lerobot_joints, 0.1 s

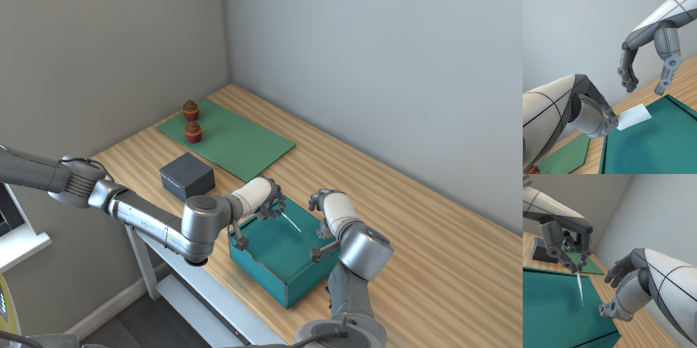R joints 65 37 -96 69 23 23 61, 731 -10 173, 9 51 -85, 43 75 50, 40, tips 14 23 134, 25 79 135, 6 78 135, -12 79 131. L joints 34 23 -63 95 -29 -77 88, 680 69 170, 53 7 -85, -83 -15 -53, 0, tips 17 -43 133, 19 -53 133, 7 -48 68, -11 -47 60. Torso joints 900. Base. Camera 244 -537 966, 40 62 -67, 82 -57 -3
{"right_j1.pos": 65.1, "right_j2.pos": 37.5, "right_j3.pos": -96.3, "right_j4.pos": 68.7, "right_j5.pos": 23.0, "right_j6.pos": 22.6, "right_j7.pos": 60.5, "right_grip.pos": 38, "right_thumb_x.pos": 14.0, "right_thumb_y.pos": 22.6, "right_thumb_z.pos": 134.0, "right_index_x.pos": 24.9, "right_index_y.pos": 78.8, "right_index_z.pos": 135.5, "right_middle_x.pos": 6.4, "right_middle_y.pos": 78.4, "right_middle_z.pos": 135.4, "right_ring_x.pos": -11.7, "right_ring_y.pos": 79.5, "right_ring_z.pos": 131.0, "left_j1.pos": 33.6, "left_j2.pos": 23.4, "left_j3.pos": -62.5, "left_j4.pos": 95.1, "left_j5.pos": -29.1, "left_j6.pos": -76.8, "left_j7.pos": 87.9, "left_grip.pos": 0, "left_thumb_x.pos": 17.4, "left_thumb_y.pos": -42.6, "left_thumb_z.pos": 132.7, "left_index_x.pos": 18.9, "left_index_y.pos": -53.1, "left_index_z.pos": 133.1, "left_middle_x.pos": 7.0, "left_middle_y.pos": -48.3, "left_middle_z.pos": 67.6, "left_ring_x.pos": -11.1, "left_ring_y.pos": -47.1, "left_ring_z.pos": 59.9, "t1.pos": 900.2, "forward.pos": 0.0, "left.pos": 0.0, "turn_left.pos": 0.0}

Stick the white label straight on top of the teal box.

{"right_j1.pos": 65.1, "right_j2.pos": 37.5, "right_j3.pos": -96.3, "right_j4.pos": 68.7, "right_j5.pos": 23.0, "right_j6.pos": 22.6, "right_j7.pos": 60.5, "right_grip.pos": 38, "right_thumb_x.pos": 14.0, "right_thumb_y.pos": 22.0, "right_thumb_z.pos": 134.0, "right_index_x.pos": 24.9, "right_index_y.pos": 78.1, "right_index_z.pos": 135.6, "right_middle_x.pos": 6.5, "right_middle_y.pos": 78.3, "right_middle_z.pos": 134.9, "right_ring_x.pos": -11.7, "right_ring_y.pos": 79.4, "right_ring_z.pos": 131.0, "left_j1.pos": 32.4, "left_j2.pos": 21.2, "left_j3.pos": -62.3, "left_j4.pos": 92.7, "left_j5.pos": -32.1, "left_j6.pos": -78.2, "left_j7.pos": 91.2, "left_grip.pos": 0, "left_thumb_x.pos": 18.4, "left_thumb_y.pos": -64.5, "left_thumb_z.pos": 123.3, "left_index_x.pos": 22.8, "left_index_y.pos": -31.6, "left_index_z.pos": 121.3, "left_middle_x.pos": 7.0, "left_middle_y.pos": -48.2, "left_middle_z.pos": 68.1, "left_ring_x.pos": -11.1, "left_ring_y.pos": -47.1, "left_ring_z.pos": 59.9, "t1.pos": 900.2, "forward.pos": -0.1, "left.pos": -0.1, "turn_left.pos": 0.0}
